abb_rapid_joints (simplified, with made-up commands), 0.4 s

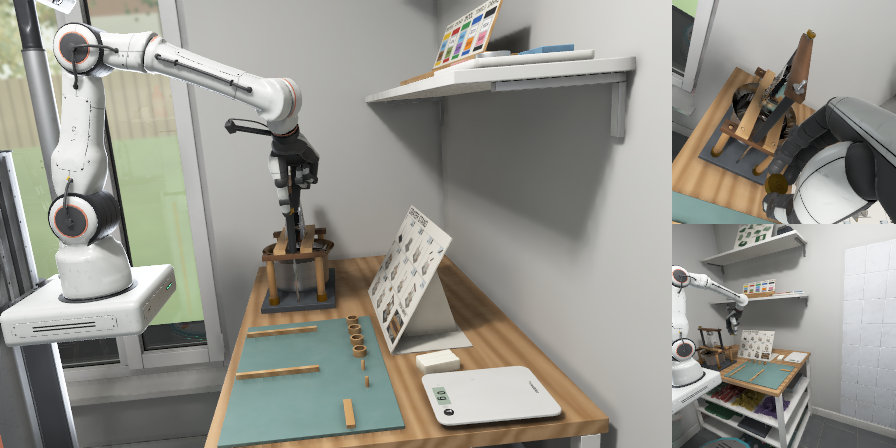R joints 5 5 109 17 84 -125, 510 101 337, -4 2 -100, 16 99 1, 20, tips 22 43 177, 34 84 178, 9 84 178, -14 61 79, -31 59 72. Torso joints 586. Base. Camera 589 -1141 554, 3 98 -21, 100 -5 -8
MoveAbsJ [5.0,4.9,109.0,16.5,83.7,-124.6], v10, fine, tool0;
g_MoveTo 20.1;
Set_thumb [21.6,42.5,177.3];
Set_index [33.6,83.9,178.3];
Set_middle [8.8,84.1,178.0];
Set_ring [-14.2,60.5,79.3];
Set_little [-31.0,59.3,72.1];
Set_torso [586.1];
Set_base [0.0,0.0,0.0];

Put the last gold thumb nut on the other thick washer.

MoveAbsJ [-6.0,6.2,99.0,12.0,91.8,-122.5], v300, fine, tool0;
g_MoveTo 5.5;
Set_thumb [23.9,59.7,173.0];
Set_index [31.9,74.9,175.3];
Set_middle [8.1,76.8,174.8];
Set_ring [-14.4,60.9,78.9];
Set_little [-30.4,59.3,72.1];
Set_base [-0.1,0.0,0.0];
